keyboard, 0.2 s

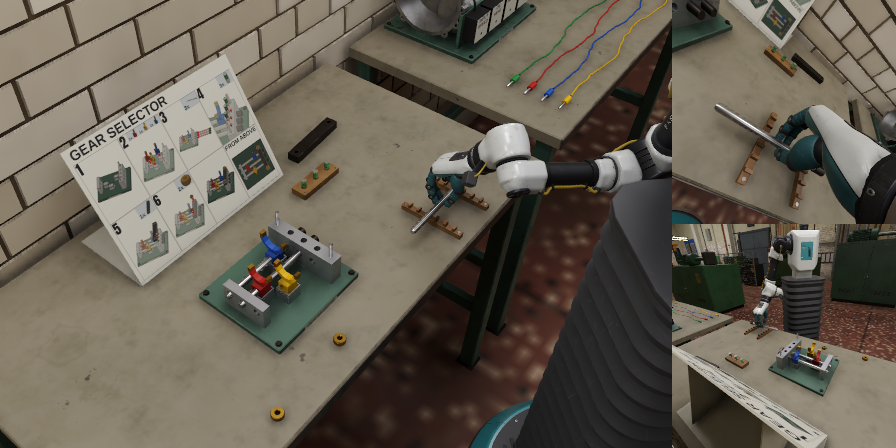R 241 1047 1084, 1 100 0, -78 0 62, 9, tips 15 39 124, 24 63 125, 6 63 125, -9 40 58, -21 40 53. Base. Camera 1954, 1 72 69, 100 -1 0

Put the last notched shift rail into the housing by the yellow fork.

> a45 r8 s12 x9 ring -1 1 -1 little 0 1 -2
